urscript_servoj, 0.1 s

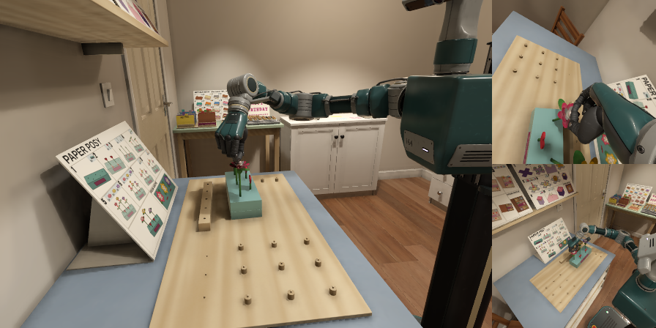R joints 81 35 -68 90 96 -73 -23, 567 -14 170, 0 -1 -100, 26 97 -1, 0, tips 17 41 106, 20 50 107, 7 45 63, -10 43 56, -22 42 51. Torso joints 616. Base. Camera 490 691 404, 7 -94 -32, -100 -7 -3
servoj([1.4094, 0.6110, -1.1806, 1.5636, 1.6757, -1.2742, -0.4018])
rq_move(255)
set_thumb([0.017, 0.041, 0.106])
set_index([0.020, 0.050, 0.107])
set_middle([0.007, 0.045, 0.063])
set_ring([-0.010, 0.043, 0.056])
set_little([-0.022, 0.042, 0.051])
set_torso([0.616])
set_base([0.000, 0.000, 0.0000])

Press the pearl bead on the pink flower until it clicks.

servoj([1.4113, 0.6099, -1.1795, 1.5605, 1.6771, -1.2770, -0.4031])
set_thumb([0.021, 0.060, 0.092])
set_index([0.023, 0.032, 0.093])
set_middle([0.007, 0.044, 0.063])
set_little([-0.021, 0.041, 0.051])
